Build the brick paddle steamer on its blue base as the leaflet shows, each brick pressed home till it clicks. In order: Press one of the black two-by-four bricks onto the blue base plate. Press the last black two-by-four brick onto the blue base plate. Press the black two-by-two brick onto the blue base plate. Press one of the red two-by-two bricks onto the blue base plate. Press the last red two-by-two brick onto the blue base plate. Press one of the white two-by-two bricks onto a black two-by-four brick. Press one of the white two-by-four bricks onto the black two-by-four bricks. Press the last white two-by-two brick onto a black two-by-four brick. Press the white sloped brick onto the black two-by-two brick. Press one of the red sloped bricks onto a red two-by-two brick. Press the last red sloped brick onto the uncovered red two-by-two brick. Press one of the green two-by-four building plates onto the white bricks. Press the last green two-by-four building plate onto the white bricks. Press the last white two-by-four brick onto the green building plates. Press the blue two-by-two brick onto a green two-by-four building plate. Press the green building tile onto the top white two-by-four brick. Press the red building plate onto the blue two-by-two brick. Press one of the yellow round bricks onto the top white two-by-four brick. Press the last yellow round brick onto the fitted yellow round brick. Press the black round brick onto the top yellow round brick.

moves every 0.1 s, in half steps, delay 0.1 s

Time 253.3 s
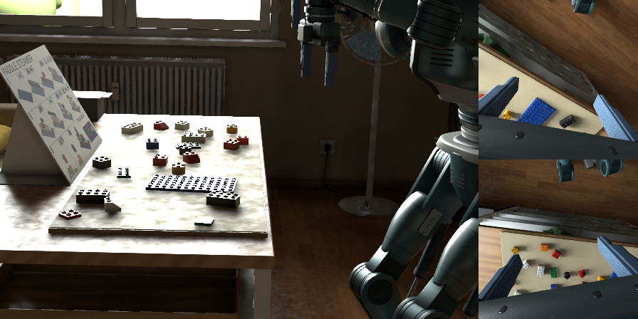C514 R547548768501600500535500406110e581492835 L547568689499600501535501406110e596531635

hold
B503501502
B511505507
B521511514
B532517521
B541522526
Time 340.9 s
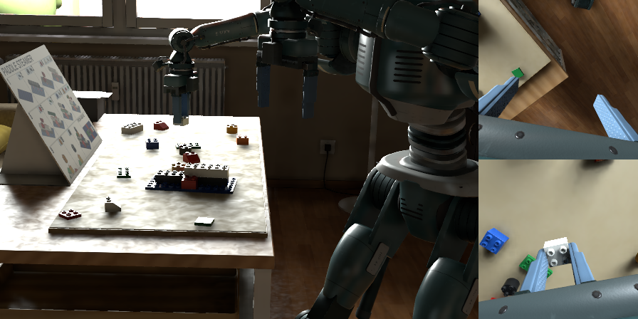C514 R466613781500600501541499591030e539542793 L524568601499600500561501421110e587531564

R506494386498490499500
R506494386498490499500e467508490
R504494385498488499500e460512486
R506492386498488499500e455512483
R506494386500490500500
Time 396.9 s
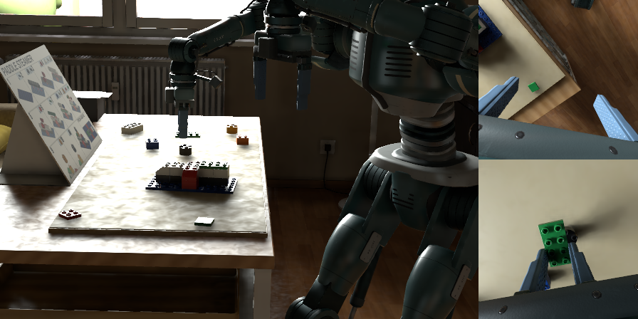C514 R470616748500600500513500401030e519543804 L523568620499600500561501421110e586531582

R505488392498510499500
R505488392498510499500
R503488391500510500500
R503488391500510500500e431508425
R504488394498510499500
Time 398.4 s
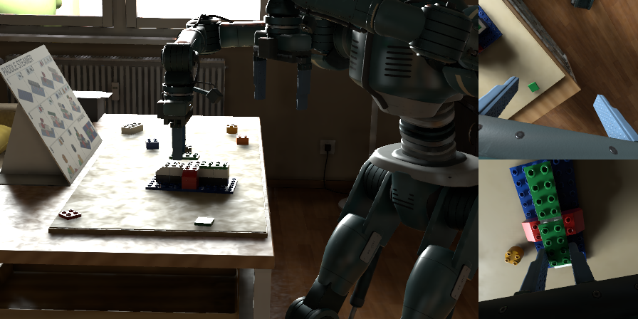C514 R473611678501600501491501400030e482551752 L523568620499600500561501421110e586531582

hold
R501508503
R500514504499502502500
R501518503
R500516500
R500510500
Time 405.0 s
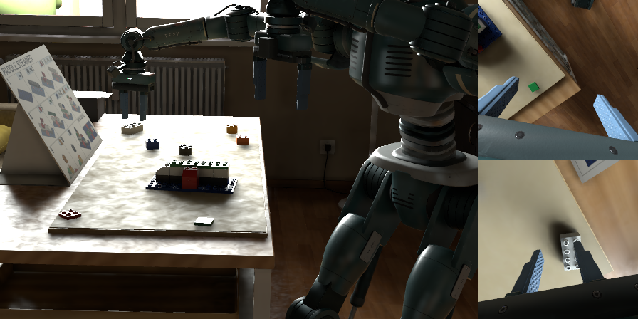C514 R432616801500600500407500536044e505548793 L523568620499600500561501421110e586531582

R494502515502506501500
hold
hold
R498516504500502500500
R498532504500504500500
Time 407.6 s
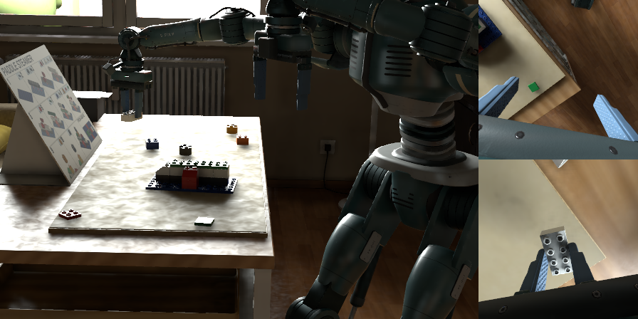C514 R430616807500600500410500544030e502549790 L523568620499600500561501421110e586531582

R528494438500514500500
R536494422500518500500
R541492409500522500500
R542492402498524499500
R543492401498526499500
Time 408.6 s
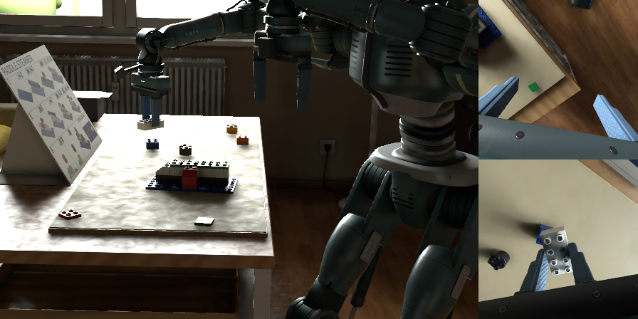C514 R449612764500600501433500574030e513543800 L523568620499600500561501421110e586531582

R542492402500528500500
R545492402501530498500
R543492401499530497500
R543492401498530499500
R543492401500528500500
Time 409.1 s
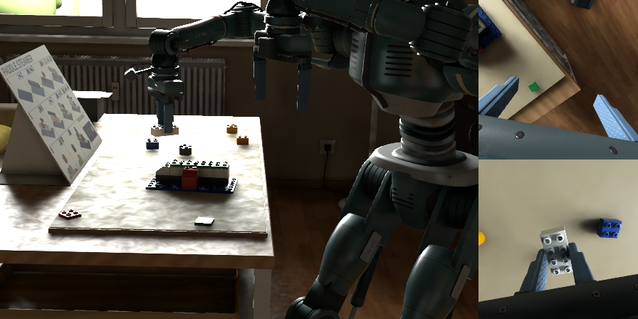C514 R461610738501600501455500589030e507546795 L523568620499600500561501421110e586531582

R543492401500528500500e456512454
R543492401498528499500e454510446
R543492401498528499500e453510439
R544494403499528497500
R544492403500526500500
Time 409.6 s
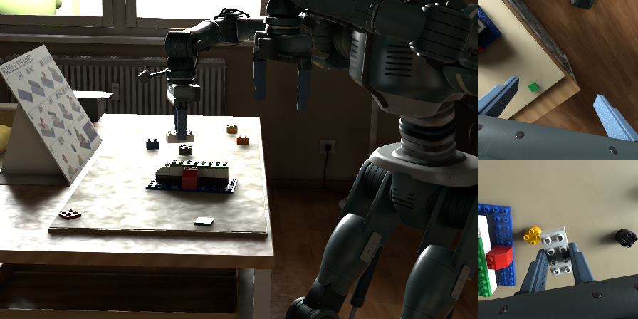C514 R472608711501600500479500598030e496550782 L523568620499600500561501421110e586531582

R544492403500526500500
R542492402498526499500
R540496406498524499500
R538500414500520500500
R528508438500514500500
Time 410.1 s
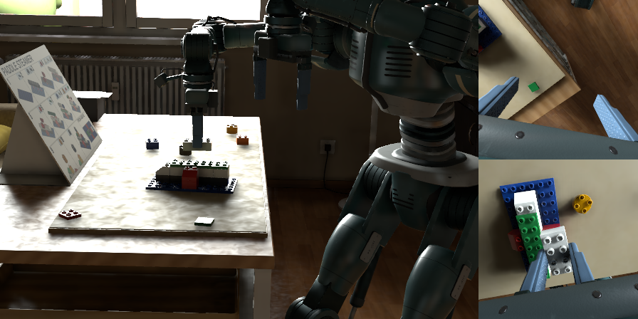C514 R484606686502600500502500600030e485554761 L523568620499600500561501421110e586531582

R515514463498508499500
R507512483498504499500
hold
hold
hold
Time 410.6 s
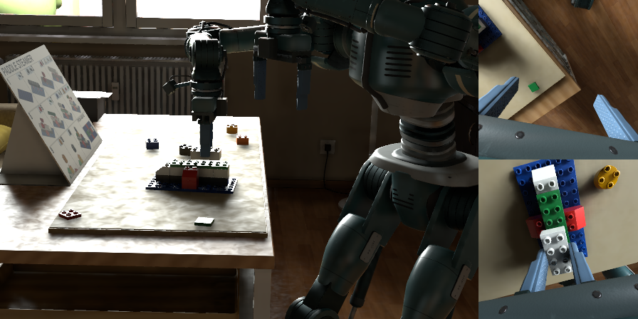C514 R488608676502600500510500600030e483556751 L523568620499600500561501421110e586531582

R503510504499500502500
R506520505
R506518505501500503500
R501508503
hold
hold
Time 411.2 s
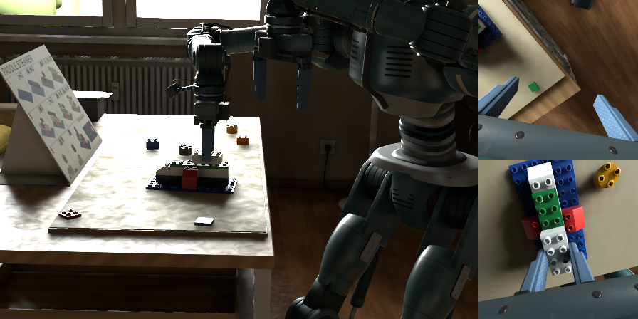C514 R489611677500600500510500600030e483557752 L523568620499600500561501421110e586531582

R500514500
R500522500
R499528502501500503500
R497532501
R499528502504500497500
R501528503504500493500
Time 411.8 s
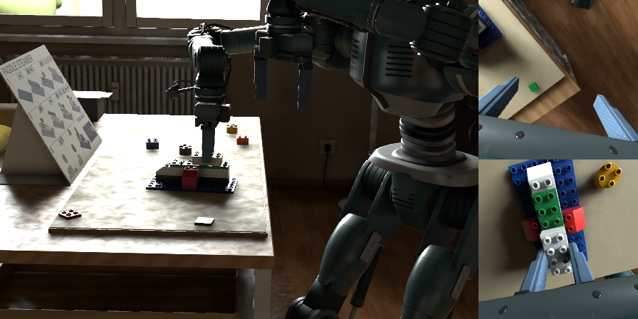C514 R489612677499600499510501600030e483557752 L524568620499600500561501421110e586531582

R502528501498500495500
R500526500495500497500
R500526500496500498500
R500524500500500500500
R499514502
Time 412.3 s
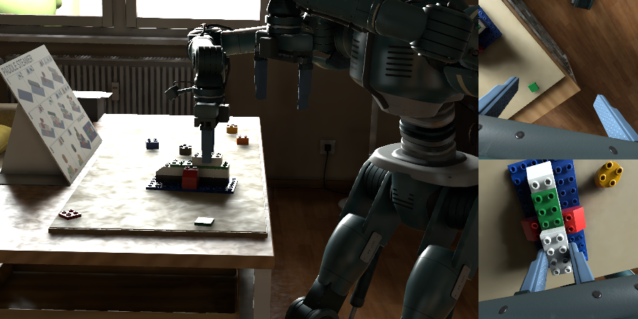C514 R489612677500600499510501600030e483558752 L524568620499600500561501421110e586531582

R499504502
R499502502
R500500500
hold
hold
R500500500502500501515
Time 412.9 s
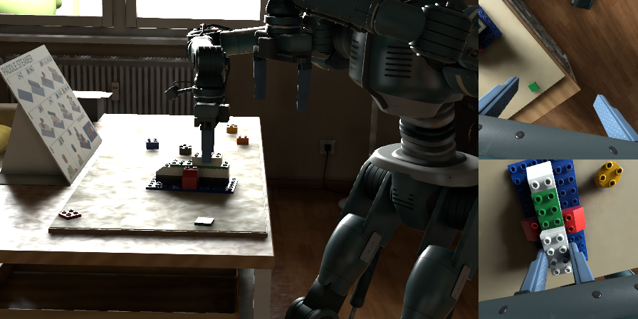C514 R489612677500600499510501600030e483558752 L523568620499600500561501421110e586531582

hold
hold
hold
R500498500
R500482500
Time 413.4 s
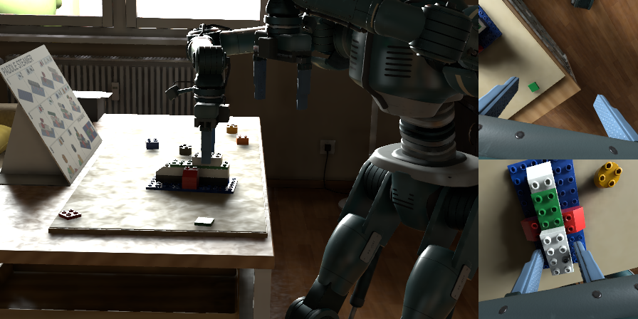C514 R489612677500600500510500600045e483557752 L523568620499600500561501421110e586531582

R497462505
R486454531500496500500
R473458560500494500500
R461480583501492498500
R455502594501490498500
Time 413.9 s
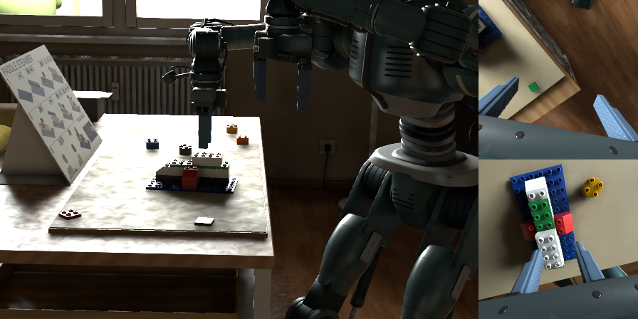C514 R486603683500600500508500600045e484554758 L523568620499600500561501421110e586531582

R453516599500488500500e540486591
R454520600500488500500e545484587
R454520600500488500500e546486576
R453522598502488501500e544486566
R453520599502488501500
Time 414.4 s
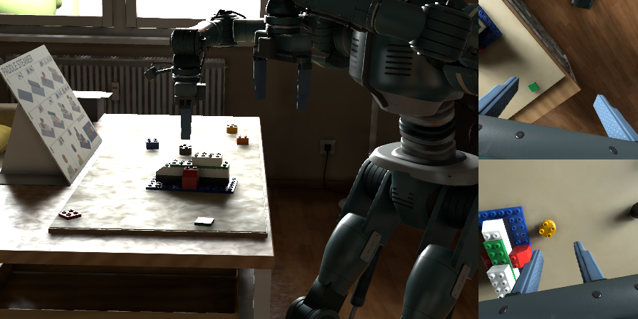C514 R474606709501600499497501600045e495550781 L523568620499600500561501421110e586531582

R453518599500490500500
R455520598500490500500
R455520598502488501500
R453520598502488501500
R454520596500488500500
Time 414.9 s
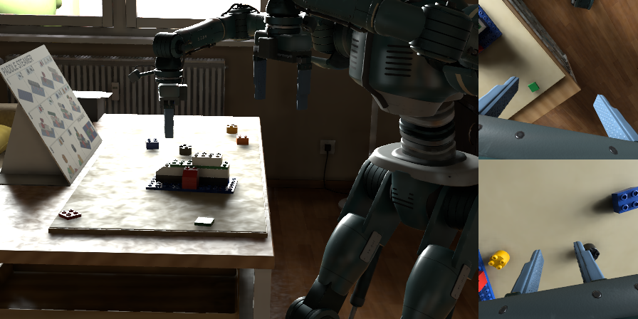C514 R461612735501600500487500599045e506546794 L523568620499600500561501421110e586531582

R455518594499490502500
R460518590501492503500
R469514567502492501500
R479508545
R488504523
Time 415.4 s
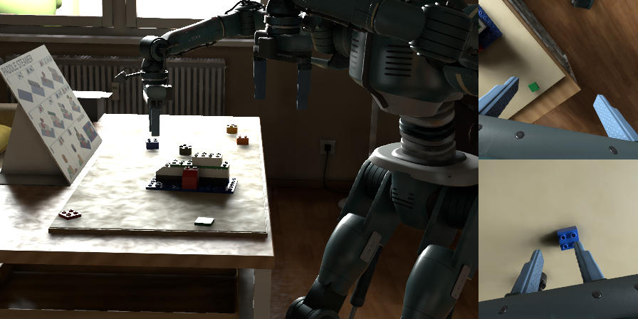C514 R450616758500600500478500598045e511544799 L523568620499600500561501421110e586531582

hold
hold
hold
R502516501500502500500
R504532500
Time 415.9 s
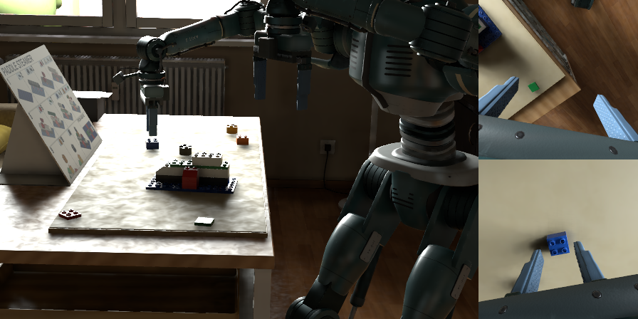C514 R449617761500600500478500597045e511544799 L523568620499600500561501421110e586531582

R503538499500502500500
R500532500
R500520500
hold
hold
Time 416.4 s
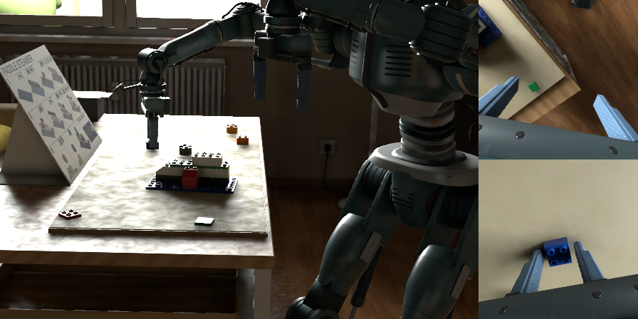C514 R449625761500600500479500598045e510545798 L523568620499600500561501421110e586531582

hold
R500500500500500500460
R500500500500500500460
R500500500500500500460
R500500500500500500464
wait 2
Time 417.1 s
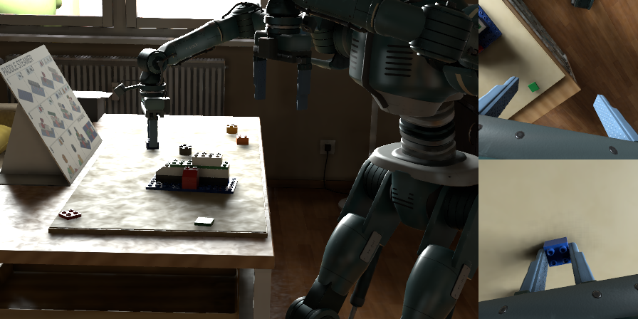C514 R449625761500600500479500598030e510545798 L523568620499600500561501421110e586531582

R500490500
R500472500
R500460500
R500458500
R500468500
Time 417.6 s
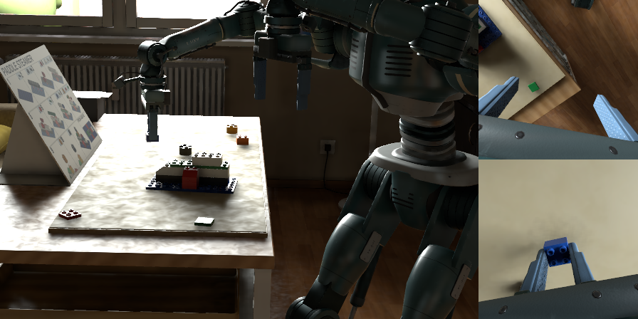C514 R449619761500600500479500598030e511544799 L523568620499600500561501421110e586531582

hold
hold
hold
hold
R505498482500502500500
R511496461500504500500
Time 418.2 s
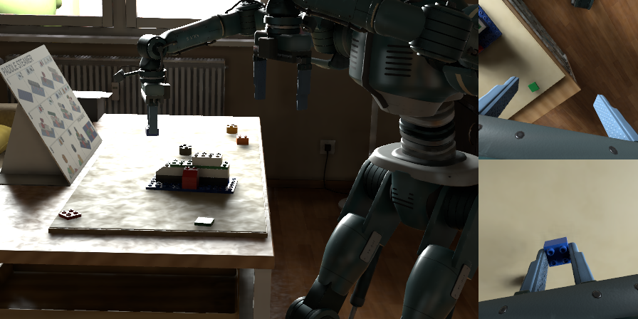C514 R449616761500600500479500598030e512544799 L523568620499600500561501421110e586531582

R519492433500506500500
R523488413500508500500
R525488400500510500500
R527488397500512500500
R528488395500512500500
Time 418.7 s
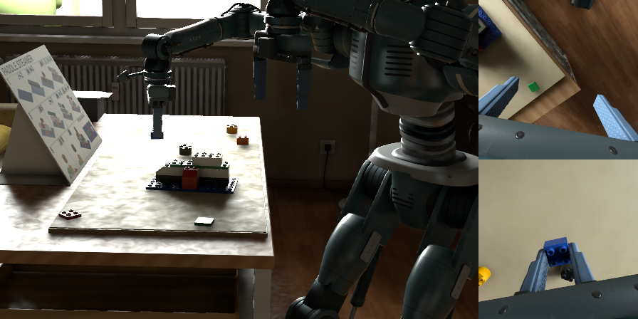C514 R455613740500600500486500599030e507546795 L523568620499600500561501421110e586531582

R530488396498512499500e456514454
R528488395498512499500e454508446
R527486397500512500500e455510443
R530488396500512500500
R530488396498510499500
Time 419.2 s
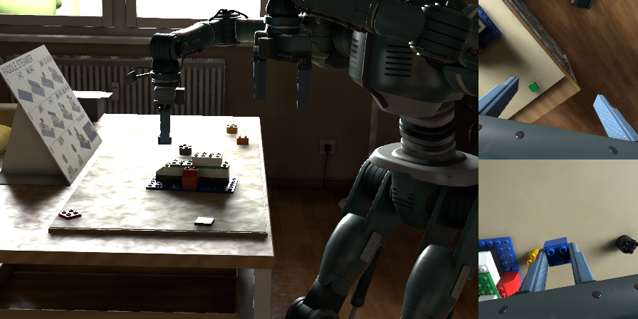C514 R463610713500600501497499600030e495550782 L523568620499600500561501421110e586531582

R530488396498510499500
R529488398500512500500
R527490401500510500500
R523494408500508500500
R517504432500506500500
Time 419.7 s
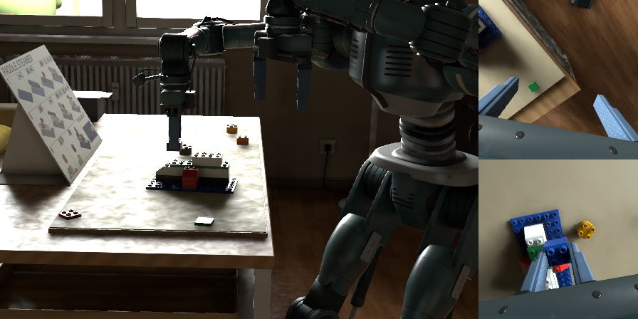C514 R470607686501600500507500600030e485554761 L523568620499600500561501421110e586531582

R512512459500504500500
R507512483498502499500
hold
hold
hold
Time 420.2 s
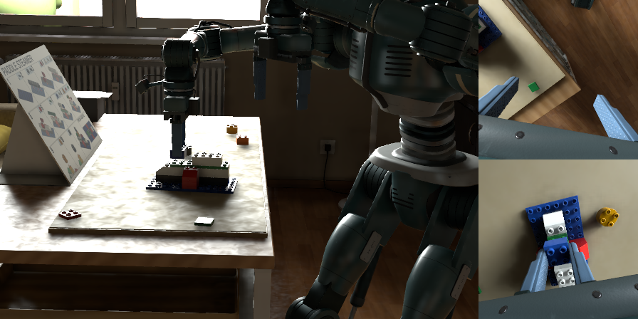C514 R473609678501600500510500600030e483556752 L523568620499600500561501421110e586531582

R499508502
R501516503
R501516503
R499508502
hold
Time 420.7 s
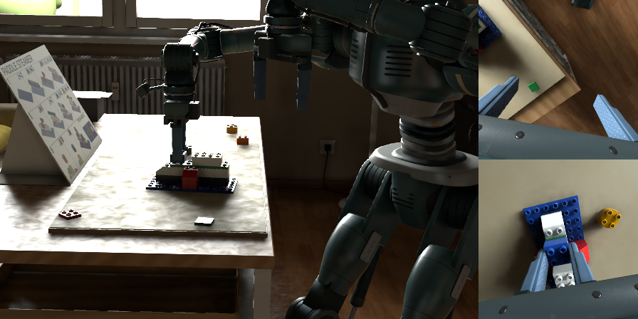C514 R473611678501600500510500600030e483556753 L523568620499600500561501421110e586531582

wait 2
R499510502
R499520502
R497524501501500503500
R497522501502500505500
R499522502503500499500
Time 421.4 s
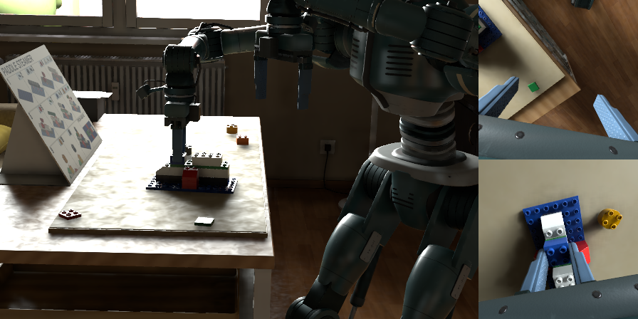C514 R473612678500600500510500600030e483557753 L524568620499600500561501421110e586531582

R499522502503500495500
R500522500498500495500
R500522500496500495500
R500522500496500498500
R499520502500500500500
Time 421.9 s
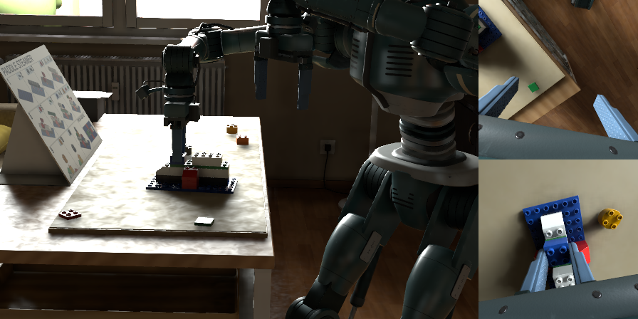C514 R473612678501600499510501600030e483557753 L524568620499600500561501421110e586531582

R499512502
R499502502
R499500502
hold
R500500500
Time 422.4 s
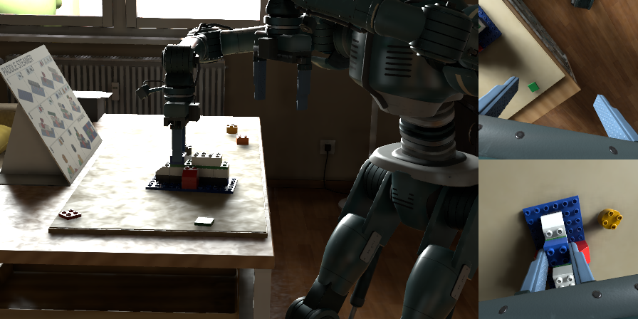C514 R472612679501600499510500600030e483557753 L523568620499600500561501421110e586531582

hold
R500500500500500500515
hold
hold
hold
R501498498
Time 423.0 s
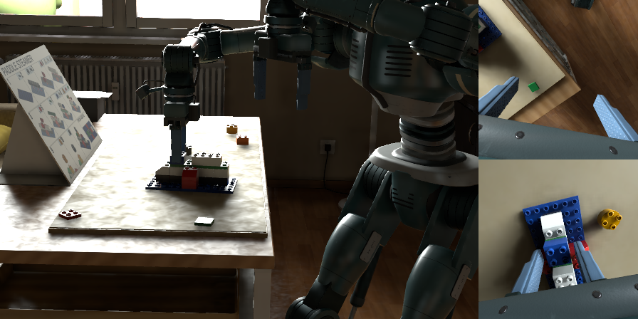C514 R472612679501600499510500600045e483557753 L523568620499600500561501421110e586531582

R501482498
R501464494e496482491
R509456471500502500500e492480469
R514460442e489484440
R521482416502504501500
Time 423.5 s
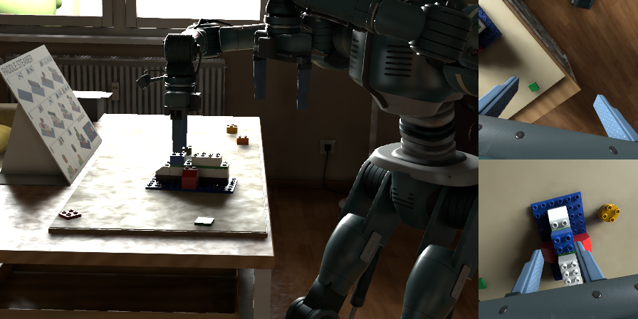C514 R474605674501600499510501599045e483554751 L523568620499600500561501421110e586531582

R526508403502506501500
R528522399500506500500
R526526398500506500500
R526526398499506502500
R526526398499506502500
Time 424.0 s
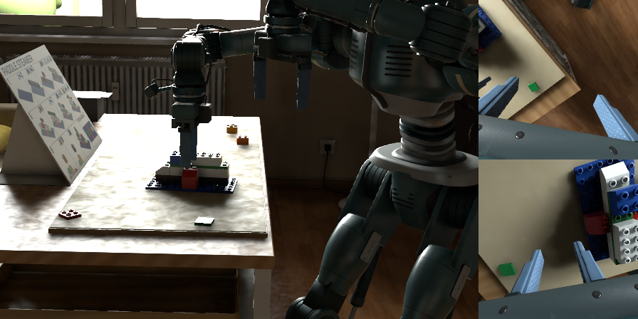C514 R480608649501600501515499599045e482556726 L523568620499600500561501421110e586531582

R526528398497506501500
R525526400497506501500
R524524407
R523522413499504502500
R518520431
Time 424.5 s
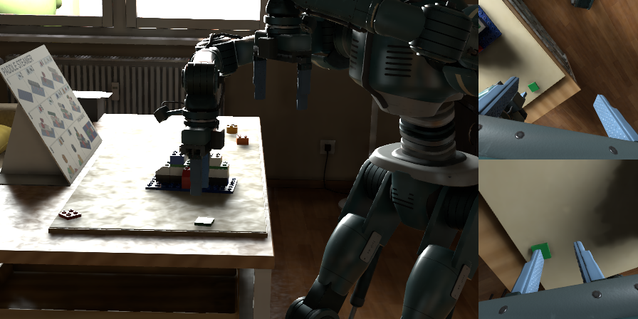C514 R487614623500600500520500598045e492558700 L523568620499600500561501421110e586531582

R511514454499502502500
R503506477
hold
hold
R500500500
R500504500
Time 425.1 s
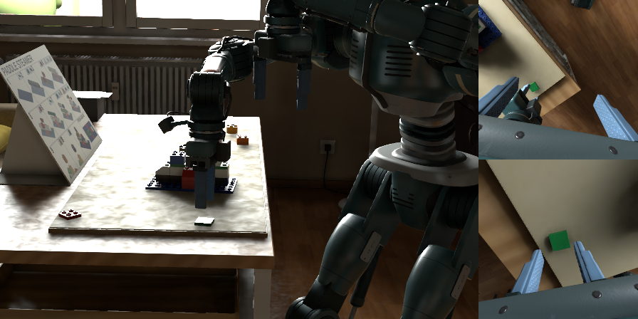C514 R489617614500600500521500598045e499558689 L523568620499600500561501421110e586531582

R501520503
R503538504501498498500
R503548504
R502544501500498500500
R500526500
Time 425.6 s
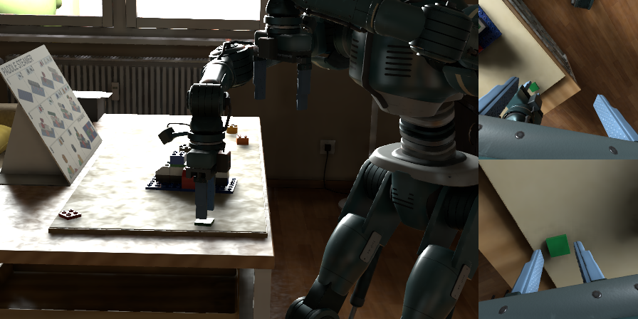C514 R490623615500600500521500598045e500561689 L523568620499600500561501421110e586531582

R498508499
hold
hold
R500500500500500500460
R500500500500500500460
R500500500500500500460
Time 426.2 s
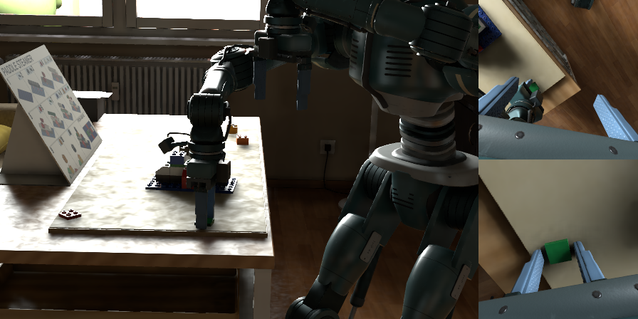C514 R490627615500600500520500598041e501563688 L523568620499600500561501421110e586531582

R500500500500500500467
hold
hold
R500496500
R500482500
R500464500
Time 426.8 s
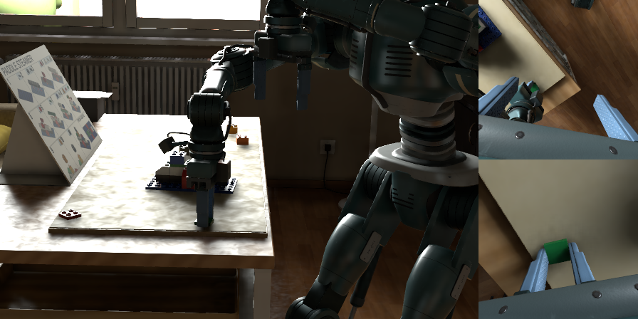C514 R490626615500600500520500598030e501563688 L523568620499600500561501421110e586531582

R500458500
R500462500
R500476500
hold
hold
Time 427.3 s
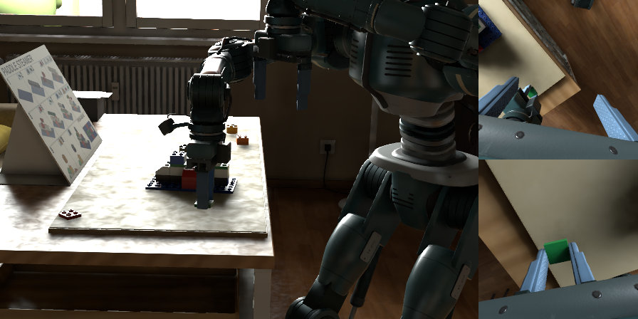C514 R490618615500600500520500598030e499559689 L523568620499600500561501421110e586531582

hold
R501496519
R503488542
R502480569500498500500
R504472588501496498500
R504468599501494498500
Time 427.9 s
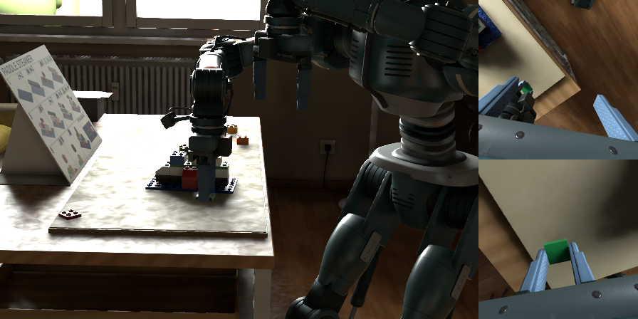C514 R490615623499600500519500598030e493559698 L523568620499600500561501421110e586531582

R504468604501494498500
R503468606501496498500
R503468606501496498500
R505468607501494498500
R504470604502494496500
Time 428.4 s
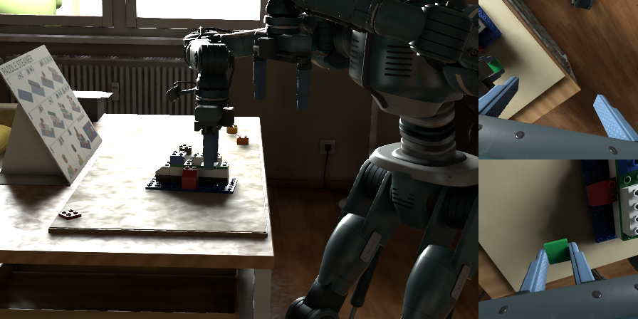C514 R491607650500600499515501599030e483556725 L523568620499600500561501421110e586531582

R503476603
R504488597503496499500
R503510567
R502524535
R501520512
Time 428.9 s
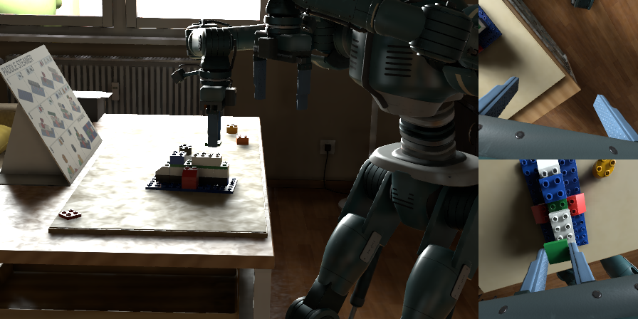C514 R492603675500600500511500599030e482555749 L523568620499600500561501421110e586531582

hold
hold
hold
R501510503
R502520505498498499500
R500516504
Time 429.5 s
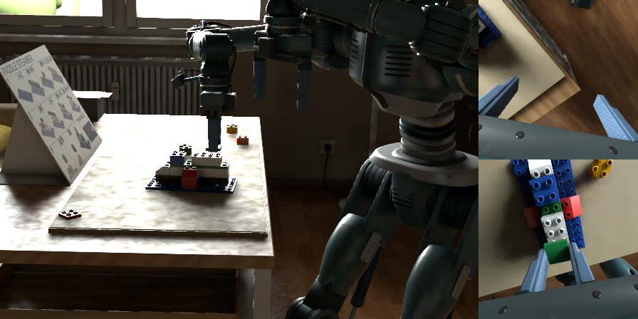C514 R492606676501600501511499599030e483556750 L523568620499600500561501421110e586531582

R499508502
hold
hold
R502502501500502500500
hold
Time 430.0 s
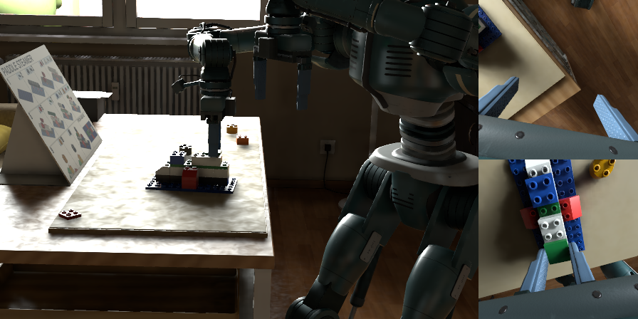C514 R492608677501600500510500599030e483557751 L523568620499600500561501421110e586531582

hold
R503502499
R502504501
R500506500
R500514500500500500500
R500522500
R500526500501500503500
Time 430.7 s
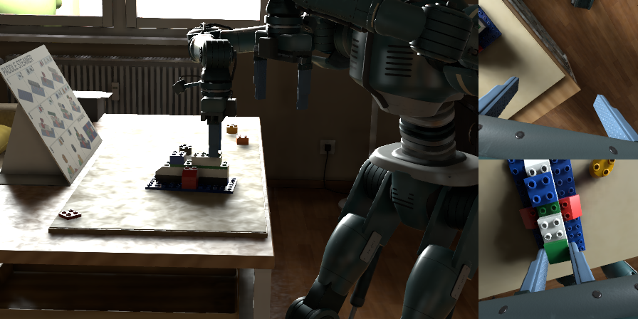C514 R492609677500600499511501599030e483557752 L523568620499600500561501421110e586531582

R499526502503500504500
R499528502503500499500
R502526501504500493500
R502526501499500493500
R500526500493500496500
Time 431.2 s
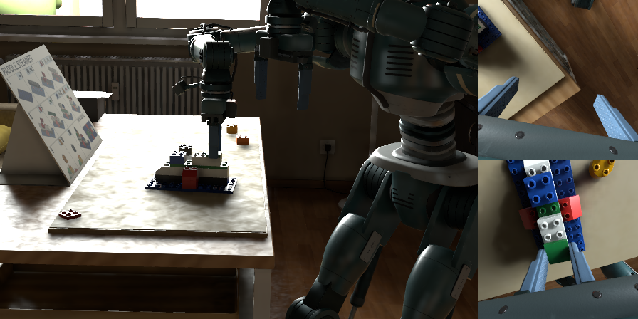C514 R492609677500600501511499599030e483557751 L524568620499600500561501421110e586531582

R500526500496500498500
R500524500500500500500
R500514500
R500504500
R500502500
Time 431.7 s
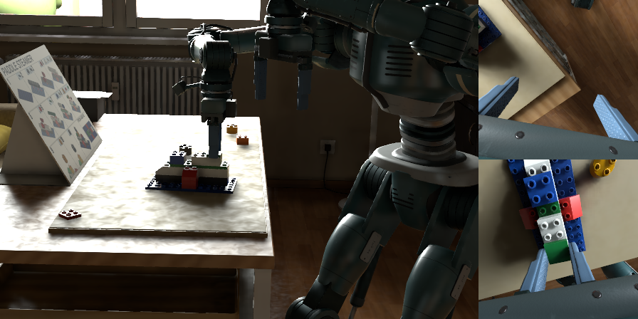C514 R492609677500600499511501599030e483557752 L523568620499600500561501421110e586531582

hold
hold
hold
R500502500500500500515
hold
hold
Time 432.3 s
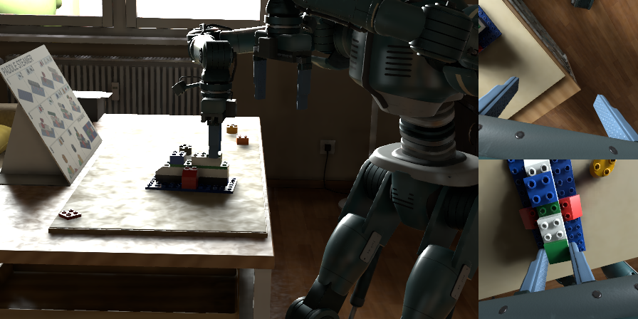C514 R492609677501600500511500599035e483557752 L523568620499600500561501421110e586531582

R500500500
R500496500
R500484500e498486499
R500472500
R500468500
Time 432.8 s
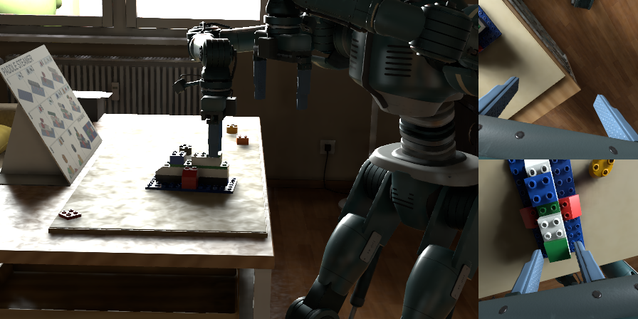C514 R492607677501600499511500599045e483556752 L523568620499600500561501421110e586531582

R500472500
R500482500
hold
hold
hold
B501502500
